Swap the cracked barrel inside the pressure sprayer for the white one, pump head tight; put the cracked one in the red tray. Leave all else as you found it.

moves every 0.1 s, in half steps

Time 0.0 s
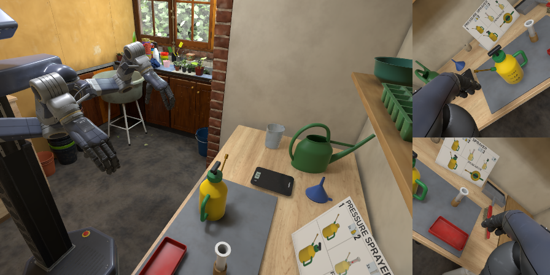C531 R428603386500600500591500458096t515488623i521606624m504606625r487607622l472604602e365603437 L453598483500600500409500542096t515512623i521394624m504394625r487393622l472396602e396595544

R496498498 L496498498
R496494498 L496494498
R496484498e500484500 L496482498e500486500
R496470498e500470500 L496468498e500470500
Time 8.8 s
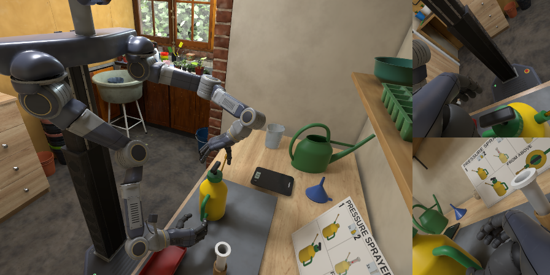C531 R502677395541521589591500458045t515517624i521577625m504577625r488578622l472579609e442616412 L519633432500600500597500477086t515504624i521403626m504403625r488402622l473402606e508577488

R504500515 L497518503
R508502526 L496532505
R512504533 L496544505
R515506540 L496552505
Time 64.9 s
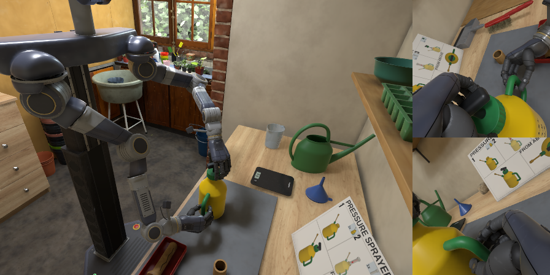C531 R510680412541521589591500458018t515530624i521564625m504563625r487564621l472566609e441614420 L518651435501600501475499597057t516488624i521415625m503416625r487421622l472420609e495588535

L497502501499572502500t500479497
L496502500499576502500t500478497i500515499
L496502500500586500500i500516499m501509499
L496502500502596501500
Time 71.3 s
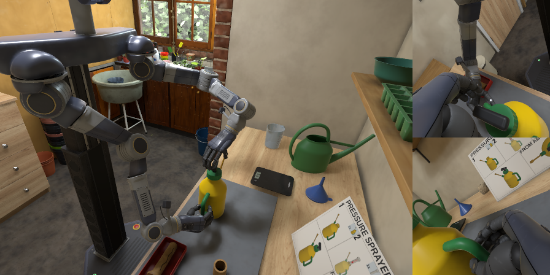C531 R510680412541521589591500458018t515531624i521564625m504563625r487564621l472566609e441614420 L519636436501600501574498567089t514505625i521402626m504402625r487402621l473403606e506578518

L496498498498390499500l499498499e466500588
L497498497497402501500e474476569
L497498497497418501500
L496500498498430499500e493458525
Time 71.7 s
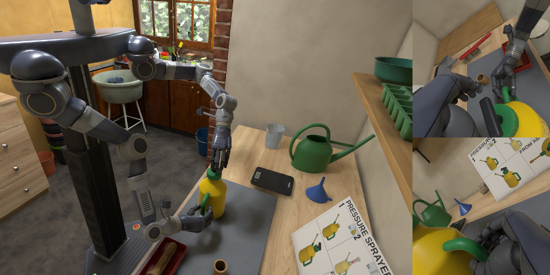C531 R510680412541521589591500458019t515530624i521564625m504563625r487564621l472566609e441614420 L519636435500600501509499600087t515504625i521402626m504402626r487402621l472404607e500574533

L494500499500434500500e496466518
Re506498496 L494500499500434500500e492514509
L495500498500432500500e483570504
L497498497500430500500r500502500l500499500e478602490
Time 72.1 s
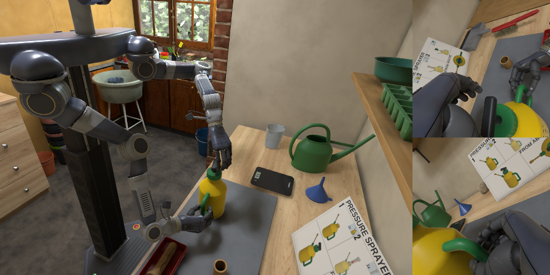C531 R510680412541521589591500458019t515530624i521564625m504563625r487564621l472566609e442614420 L518636435500600501459499591087t515504625i521402626m504402626r487402621l472404607e498577536

L500514500500420500500t500492500i500509500m500509500r500510500l500510503e478608471
L500538500500410500500t500489500i500511500m500511500r500513500l500512503
L499554497501406498500t500490500i500511500m500511500r500513500l500509502
L497564497503406499500t500490500i500510500m500511500r500506500l500504500e491574420
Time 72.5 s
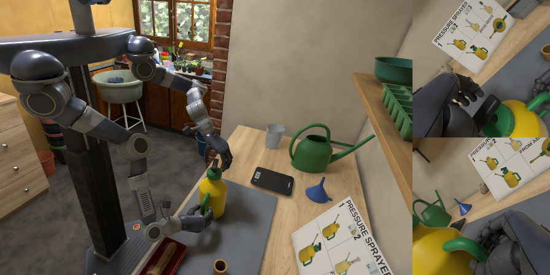C531 R510680412541521589591500458019t515530624i521564625m504563625r487564621l472566609e442614420 L519643435499600500412499547067t515494625i521412626m504412626r487414621l473415610e494598527

L496562498503420499500t500497500i500504500m500505500r500505500e491558426
L496538500503456499500t500498500i500504500m500505500e494532458
Lt500491499i500504499m500502499r500505500l500503500
L497504503t501475497i500513499m500507499
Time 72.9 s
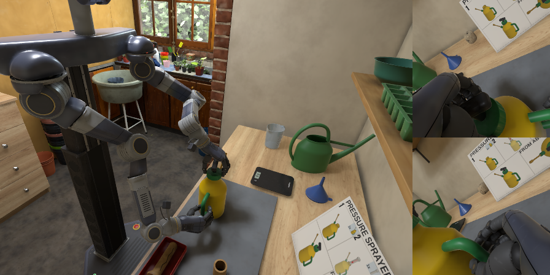C531 R510680412541521589591500458019t515530624i521564625m504563625r487564621l472566609e442614420 L519651435500600500401500512059t515491625i521417625m504418626r487420621l473418609e492606517

Lt503461491i499520497m500510498
Li499521497m501511498
Lt502466493i499522497m501513498r500503500l500503500
L497502501500524500500t502473495i499518498m501512498l500504500
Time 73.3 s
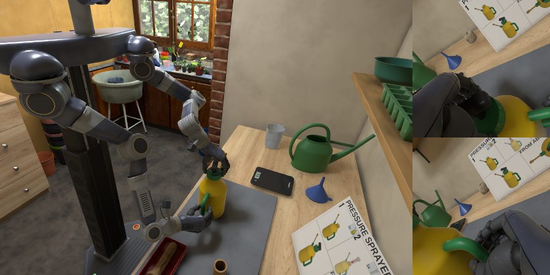C531 R510680412541521589591500458019t515530624i521564625m504563625r487564621l472566609e442614420 L518651435500600500401500512055t515488624i521417625m504418625r487423621l473420609e492606517

R499500502 L497502501500560500500t501478497i499515499m500509499e499468556
R500500504 L497502503500588500500t500484498i500512499m500507499
R500498504 L495504502501604503500t500489499i500509499m501506499e512422573
L495504502501596503500t499492499i500508499m501505499
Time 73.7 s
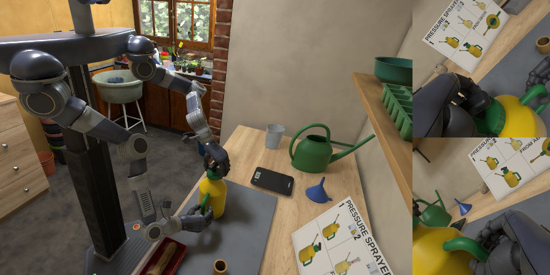C531 R510680413541521589591500458019t515530624i521564625m504563625r487564621l472566609e442614420 L518651435500600501419499558056t516489625i521417625m503418625r487425621l472423609e493595531

L495502502500578500500i500508500e525416528
L494502504500566500500t499488499i500510500m500506500
L494502504499562502500t499483498i500512499m500507499
L496502505499560502500t499481498i500513499m501508499
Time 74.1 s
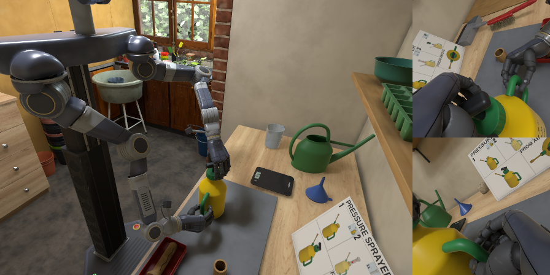C531 R510680413541521589591500458019t515529624i521564625m504563625r487564621l472566609e442613420 L518651435500600501470499595057t516489624i521417625m503418625r487425621l472423609e499578534

L498502504500558500500
Rt501501500 L499502502500558500500t499483498
L497502501500562500500t499484498i499512499m500507499e493558482
L497502503502576501500i499511499e495574463
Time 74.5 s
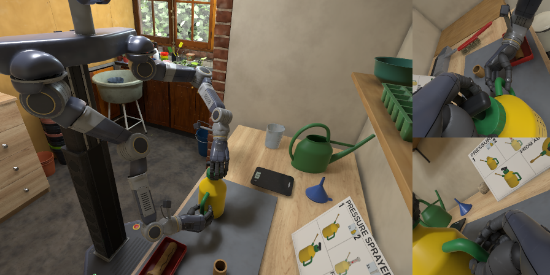C531 R510680413541521589591500458019t515529624i521564625m504563625r487564621l472566609e442613420 L518651436501600500514500599056t516489624i521417625m504418625r487425621l472423609e499582532

L498502505502594501500t499485498
L498504504502608501500m501507499
R498500499t500502500 L499504502500616500500t500485499e541486391
L499504502500618500500
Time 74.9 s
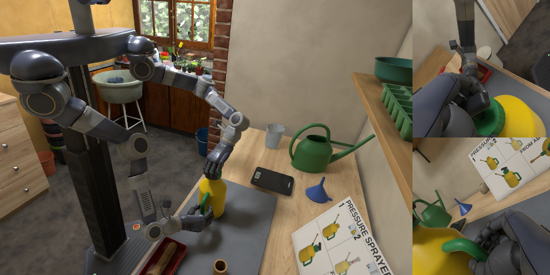C531 R510680413541521589591500458019t516530624i521564625m504563625r487564621l472566609e442614420 L518652436501600499580500560056t515489624i521417625m503418625r487425621l472423609e504586514

L499502502503618499500t500486499i500510499m501506499e529464375
Rt499501500 L499502502503608499500t500493500i500505500m500503500
L501502503501594498500t501500500i500499500m500499500e507472405
L499500502500566500500t500501500i500498500m500498500r500498500l500498500
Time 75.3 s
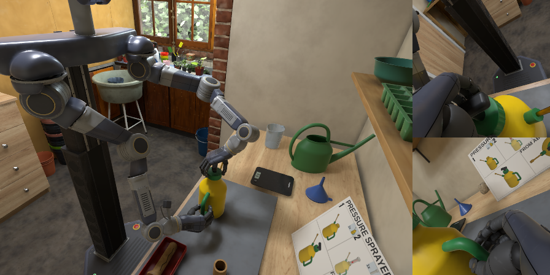C531 R510680413541521589591500458018t515531625i521564625m504563625r487564621l472566609e442614420 L519652436501600499599499484058t515491624i521417625m503417625r487425621l472423609e508580492

L499498502502532501500t500502500i500497500m500497500r500496500l500496500
L498478504503488499500t500503500i500496500m500496500r500495500l500495500
Rt500500499 L497450501501444498500t500508500i500492500m500492500r500486500l500488499
L497434501498412499500t500513500i500487500m501487500r500482500l500484497e505488589
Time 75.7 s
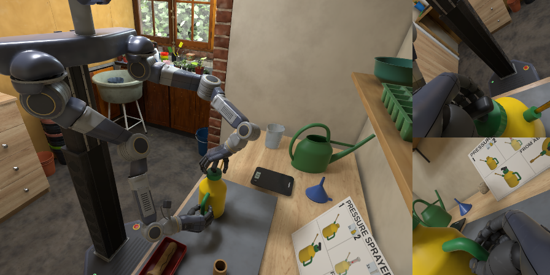C531 R510680413541521589591500458018t515531624i521564625m504563625r487564621l472566609e442614420 L519647436501600500600499491068t515495624i521411625m503412625r487417622l472416609e509578494

L497430501498394499500i500490500r500485500e498484610
Rt500499500 L497448501500386500500i500495500r500491500e484496615
L496476498499384502500t500501500l500496498e471512612
L497494497497386501500e463510604
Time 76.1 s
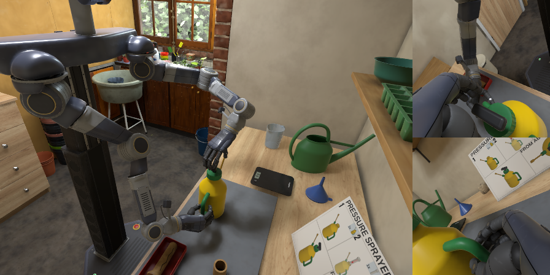C531 R510680413541521589591500458019t515530624i521564625m504563625r487564621l472566609e442614420 L519636437501600501573498568089t515505624i521401625m504402625r487401622l472403606e506577519

L496500498498390499500
L495498498498402499500e476468566
L495498496497420501500
L497500497498432499500e496452518
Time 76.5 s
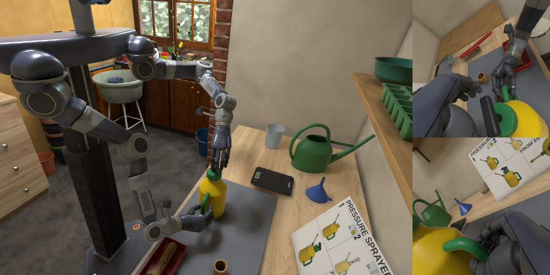C531 R510680413541521589591500458019t515530624i521564625m504563625r487564621l472566609e442614420 L519636436500600501508499600088t515505624i521402625m504402625r487401622l472401605e500572534

L496500498500438500500
L494500499500438500500e496494509
L495500498500436500500e488558508
L497498497498436499500e483592499
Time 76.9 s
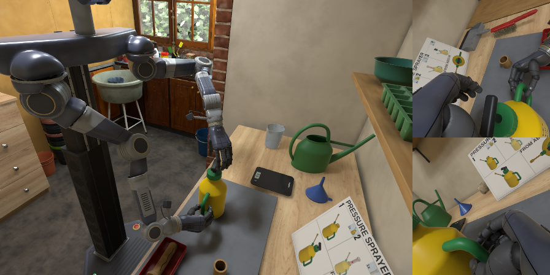C531 R510680413541521589591500458019t515530624i521564625m504563625r487564621l472566609e442614420 L518637436500600501460499592088t515505624i521402625m504402625r487401622l472401605e499571537

L498504499500432500500t500495500i500505500m500505500r500505500l500499500e481606483
L498528499500420500500t500488500i500512500m500512500r500511500l500505502
L499550497500408500500t500488500i500512500m500512500r500512500l500506503
L499560497503408499500t500489500i500511500m500512500r500512500l500506503
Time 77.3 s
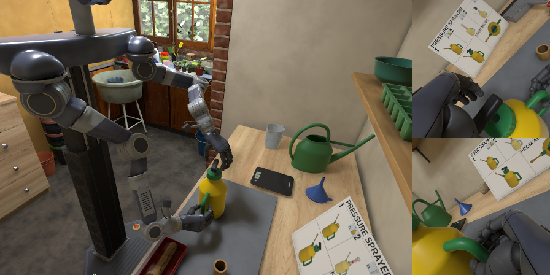C531 R510680413541521589591500458019t515530624i521564625m504563625r487564621l472566609e442614420 L519642436499600500415499553068t515495625i521412625m504412625r487411622l472405607e495593530

L496566498503414499500t500498500i500501500m500501500r500506500l500510502e491572420
L496550500503440499500t501487500i500507500m500503500r500505500l500511502e493544442
L496522500503474499500t501500500i500501500m500501500l500501500
Lt501484498i500509499m500506499r500504500l500504500
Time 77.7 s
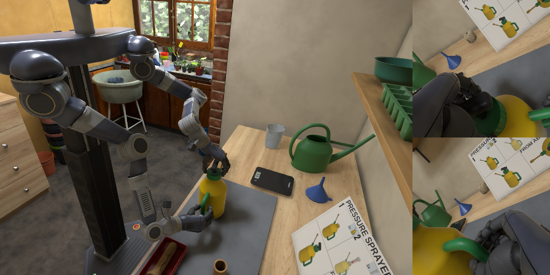C531 R510680413541521589591500458019t515530624i521564625m504563625r487564621l472566609e442613420 L519651436500600500401500512059t514490625i521416626m504417625r487419622l472415609e494603518

Lt503469494i500517498m500509498l500505500
Lt504460490i499522497m500511498
Lt504464492i499520497m500510498
Lt503468493m500512498r500504500l500503500
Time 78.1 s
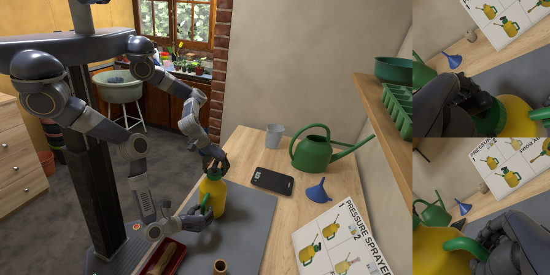C531 R510680413541521589591500458019t515530624i521564625m504563625r487564621l472566609e442614420 L518652436500600500401500512055t514487624i521417625m504418625r487421622l472420609e494604518

R498498499 Lt503473495i499518498m500510499
L499502502t503480497i499514499m500508499
R497498501 Lt502486498i499511499m500506499
Lt502490499i499508499m500505499
Lt501492500i499507500m501504500
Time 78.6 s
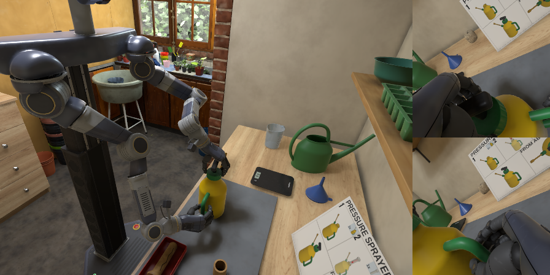C531 R510680413541521589591500458019t515530624i521564625m504563625r487564621l472566609e442613420 L519652436500600500401500512057t515490624i521417625m504419625r487425622l472422609e494604518

L497502501500508500500t501491500
L497502501500528500500t501487499i500508500
L496502500501554503500t501482498i500510499m500504499
L496502500501586503500t500479498i500511499m500505499e507442569
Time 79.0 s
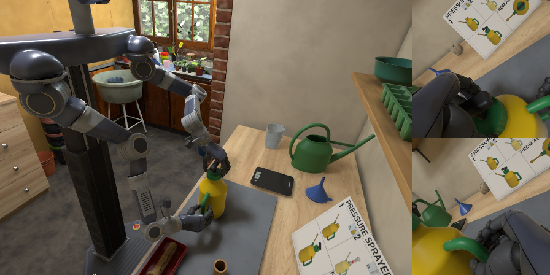C531 R510680413541521589591500458019t515530624i521564625m504563625r487564621l472566609e442613420 L519652436499600501409499541056t516489624i521417625m504419625r487425622l472422609e493601524

L496502500500602500500t500481498
R498498499 L495502502500592500500t500482498e517414547
L495504502499578502500t499484498
L494504499499570502500
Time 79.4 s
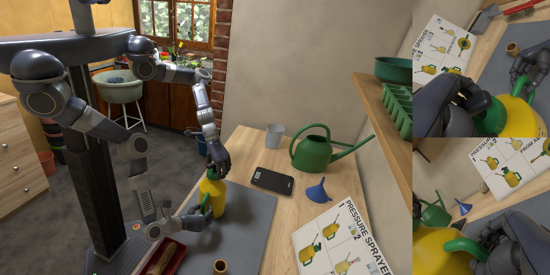C531 R510680413541521589591500458019t515530624i521564625m504563625r487564621l472566609e442613420 L519652436500600501454499589056t516488624i521416625m504418625r487425622l472422609e497582534

L495502502500562500500t499485498
L497502503500556500500i500511499
L497502501500554500500t500486499
L497502501502556501500e492552494
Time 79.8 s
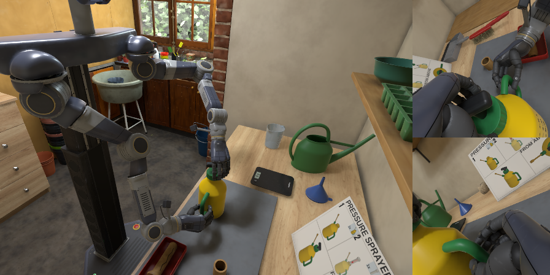C531 R510680413541521589591500458020t515529624i521564625m504563625r487564621l472566609e442613420 L519652436501600501495499600056t516489624i521417625m504418625r487425622l472422609e501573532

Rt500501501 L497502501502566501500e482594486
Rt501501501 L497502503500580500500e490588463
Rt501502500 L497502503500590500500
L497504501502602501500
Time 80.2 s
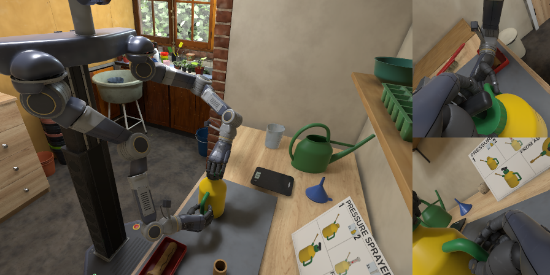C531 R510680413541521589591500458019t515530625i521564625m504563625r487564621l472566609e442614420 L519652436501600500554499584056t516489624i521417625m504418625r487425622l472422609e500588526

L496504500502612501500t498485498e540488393
L496504500502614501500
L497504503502614501500e530468378
Rt500501500 L497502503503614499500
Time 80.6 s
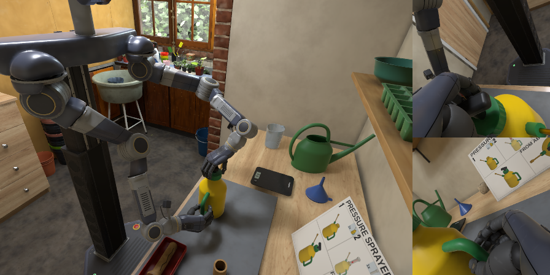C531 R510680413541521589591500458019t515530625i521564625m504563625r487564621l472566609e442614420 L519652436501600499599499514056t513489624i521417625m504418625r487425622l472422609e507584502

L497502503501608498500t501490500i500507500m501504500e508470392
L497502501502586501500t501498500i500501500m500501500
L499500502503560499500t501501500i500499500m500499500r500499500l500499500
L498500504501534498500t500502500i500497500m500497500r500497500l500497500
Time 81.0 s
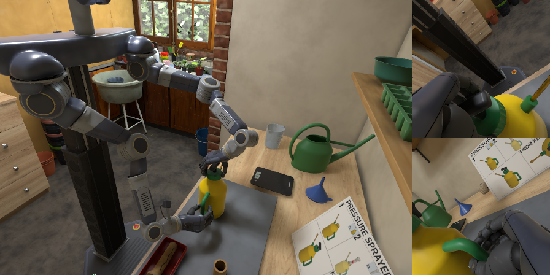C531 R510680413541521589591500458019t515530625i521564625m504563625r487564621l472566609e442614420 L519652436501600499591499459059t515491624i521415625m503417625r487425622l472422609e508579486

L497492503500506500500t499503500i500497500m500496500r500496500l500496500
L497470501500472500500t499505500i500495500m500495500r500493500l500493500
L497450501500442500500t500512500i500488500m500488500r500482500l500486498e510486548
L497436501500414500500t501512500i500489500m500488500r500482500l501486497e509482578
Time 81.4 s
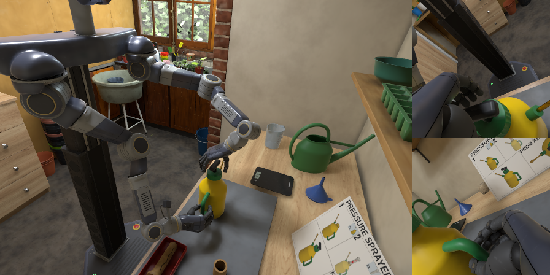C531 R510680413541521589591500458019t515530625i521564625m504563625r487564621l472566609e442614420 L519645436501600499599499487078t514500624i521406625m503407625r487410622l472409608e509577491

L497434501500396500500t501508500r500486499e502490601
Rt499501499 L497456503500388500500l500495498e490502612
L497480501500388500500e478512610
L496492498499388502500e468518604
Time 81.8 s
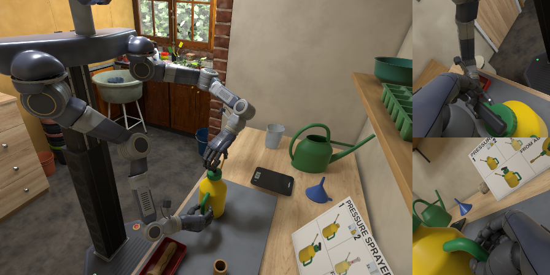C531 R510680413541521589591500458018t515531624i521564625m504563625r487564621l472566609e442614420 L519637436501600501582498557088t515505624i521402625m503402625r487401621l472402606e507577515

L496496498497390501500e465508596
L496500498498398499500
L496500498498406499500e479466558
L496498498498418499500
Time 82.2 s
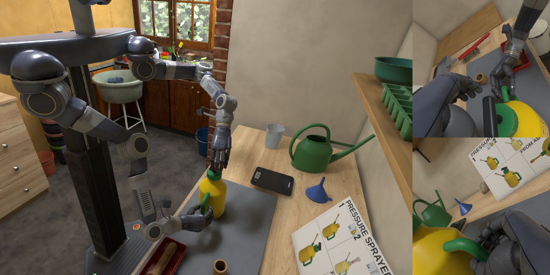C531 R510680413541521589591500458018t514531624i521564625m504563625r487564621l472566609e442614420 L519637436500600501509499600088t515505624i521402625m503402625r487401621l472401605e501574533

Rt501500500 L496500498500430500500e498442519
L495500498500436500500e499472508
Rt501500501 L495502498500436500500e490536509
L495504498498430499500e481590505
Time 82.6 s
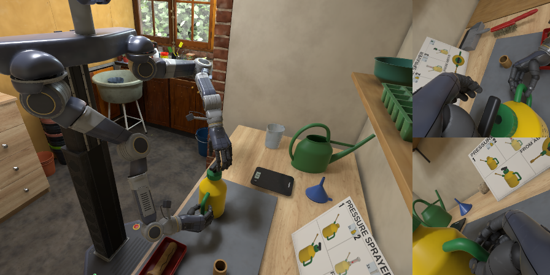C531 R510680413541521589591500458019t515530624i521564625m504563625r487564621l472566609e442614420 L518637436499600501460498591088t515505624i521402625m503402625r487401621l472401605e499570536

L498506499498426499500e473622488
L500514500500420500500e474622465
L500540500502406501500e483604438
L499562497503402499500t500495500i500506500m501505500r500506500l500504502e491588422
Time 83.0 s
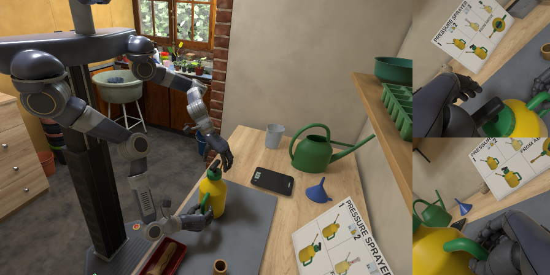C531 R510680413541521589591500458018t515530625i521564625m504563625r487564621l472566609e442613420 L519643436499600500412499547088t515505624i521402625m503402625r487401621l472402605e494595530

L497562497503416499500t500488500i500513500m501512500r500513500l501510504e491568426
L496550500503440499500t500488500i500513500m500512500r500513500l501510503e491546441
L497528503503468499500t500489500i500513500m500512500r500513500l500511502
Rt499500499 L497510501t500489500i500506500m500512500r500511500l500511500
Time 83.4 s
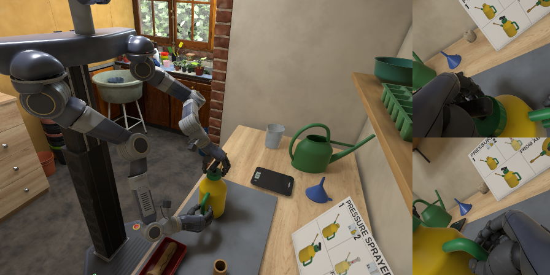C531 R510680413541521589591500458019t515530625i521564625m504563625r487564621l472566609e442614420 L519652436499600500401499512060t515492625i521416625m504417625r487418621l473415609e492606518

Lt500498500i500502500m500500499r500504500l500504500
Lt501482498i500510499m500501499
Lt502466494i499518498m500506499
Lt503460491i499522497m500510499
L497500501500510500500t503462491i499523497
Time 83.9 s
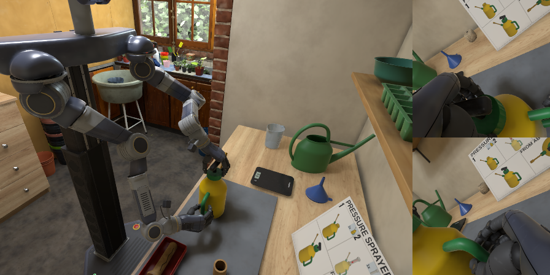C531 R510680413541521589591500458019t515530624i521564625m504563625r487564621l472566609e442614420 L518652436499600501401499513056t515488625i521416625m503417625r487420621l473418609e492606518

R500500500500498500500 L498502499500552500500t504460488i499528495m501514497r501505500l500505500e501472548
R503500499500496500500 L498502499500592500500t503460489m501515497
R503498499500496500500t501501500 L495502502500606500500e511422579
R503498499500496500500 L495504502499604502500
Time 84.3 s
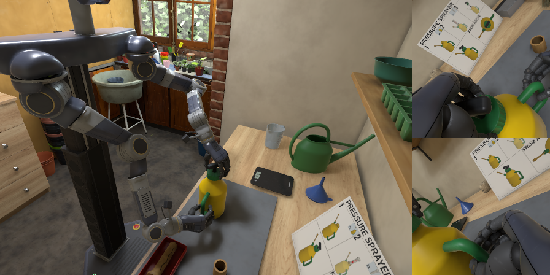C531 R511680413539521590592500460020t515529624i521564625m504563625r487564621l472566609e442614419 L518652436500600501430499571055t515487625i521416625m503417625r488424621l473422609e493595531

R502498496 L496502500499586502500
R500498496500498500500t500502500 L496502500500566500500t503462489i499528495
R500498496 L496502500500558500500t502463490i499527495m502514497
R501498498500498500500t500503500 L496502500500558500500
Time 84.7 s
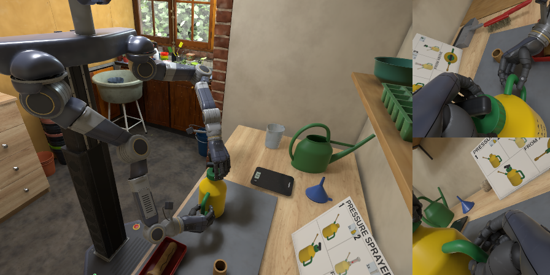C531 R511680412537521590592500462021t515528625i521564625m504563625r487564621l472566609e442614418 L518652436500600501474499597055t515487624i521416625m503417625r488425621l473422609e499578534

R501498498500496500500t500504500 L497502501500558500500t502464491i499526496
L497502501500558500500t502465491m501513498e499530488
R501500498500498500500t500504499 L496502500499558502500
R501498498500498500500t500504499 L495504502501566503500t502466492i499525496
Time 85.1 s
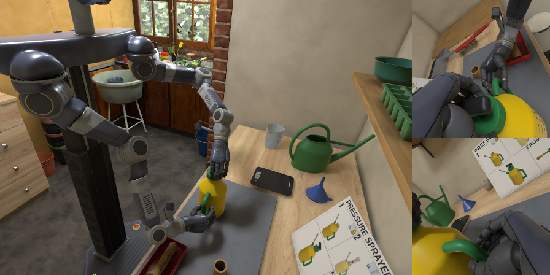C531 R512680412535521591593500464020t515529625i521564625m504563625r487564621l472566609e442614416 L519652436501600500518500598056t515487624i521416625m503417625r488425621l473422609e499581532

R502498496501496498500t500504499 L495504502502586501500
R503498497501496498500t500504499 L496504500502602501500e532510416
R502500496500496500500 L496504500502610501500
R502498496500496500500 L494504499500606500500e531490394
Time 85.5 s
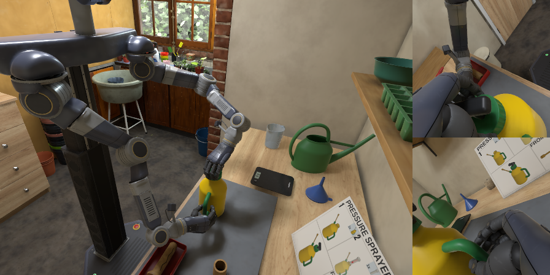C531 R513680412533521592594500467019t515530625i521564625m504563625r487564621l472566609e442615414 L519653437501600500581499559056t515487624i521416625m503417625r488425621l473422609e505584516

L494504499500590500500
L496502500502574501500
L496502500503560499500
L496502500503548499500
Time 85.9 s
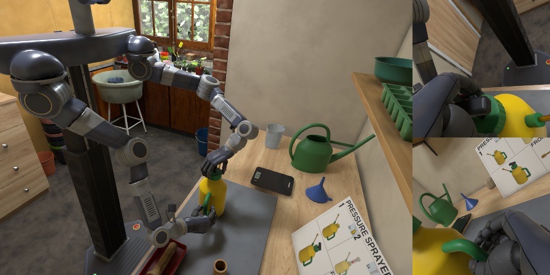C531 R513680412532521592594500467019t515530625i521564625m504563625r487564621l472566609e442615413 L519652436501600499599499511056t515488624i521416625m503417625r488425621l473422609e508581500

L496502500502538501500e502492455
Rt499504499 L496502500500534500500
L496502500501530498500
L496502500501528498500
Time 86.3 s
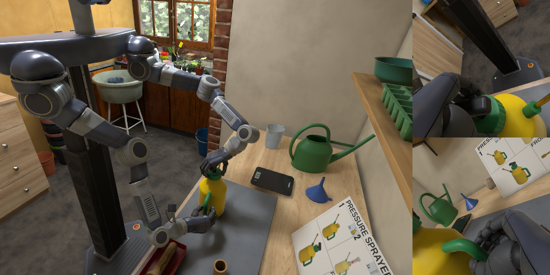C531 R513680412532521592594500467018t515530624i521564625m504563625r487564621l472566609e442615414 L519652436501600499599499487056t515488624i521416625m503417625r488425621l473422609e508580492

L497502501500528500500
L497504501502528501500
L497502501503526499500e498492471
Rt500503499 L497502501501526498500
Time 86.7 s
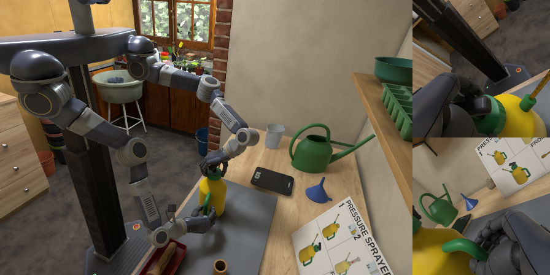C531 R513680412532521592594500467018t515531624i521564625m504563625r487564621l472566609e442615413 L519653436500600500595500468056t515488624i521416625m503417625r488425621l473422609e508579487

L497504501500528500500
L497502501500528500500
L497502501501526498500
L497504501501526498500
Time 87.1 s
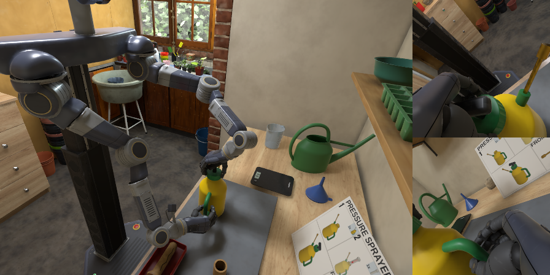C531 R513680412532521592594500467018t515531624i521564625m504563625r487564621l472566609e442615413 L519653436500600499586499450056t515488624i521416625m503417625r488425621l473422609e507578483

L497504501500528500500
L497502501500524500500e499492482
Rt500502499 L497502501500514500500
hold
